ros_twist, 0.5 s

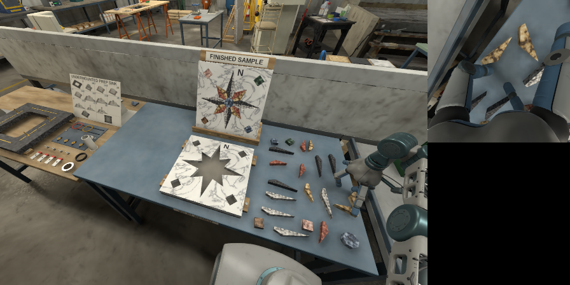R 517 -255 49, -1 0 -100, 7 100 0, 37, tips 0 -28 157, 125 0 138, 0 28 157, -125 0 138. Base. Camera 16 187 693, 65 21 -73, 30 -95 0

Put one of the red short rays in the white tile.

twist: {linear: {x: 0.023, y: 0.083, z: 0.045}, angular: {x: 0.00, y: 0.00, z: -0.13}}
gripper: {position: 0.036}
thumb: {thumb_x: 0.000, thumb_y: 0.000, thumb_z: 0.000}
index: {index_x: 0.000, index_y: 0.000, index_z: 0.000}
middle: {middle_x: 0.000, middle_y: 0.000, middle_z: 0.000}
ring: {ring_x: 0.000, ring_y: 0.000, ring_z: 0.000}
cmd_vel: {linear: {x: 0.000, y: 0.000}, angular: {z: 0.000}}
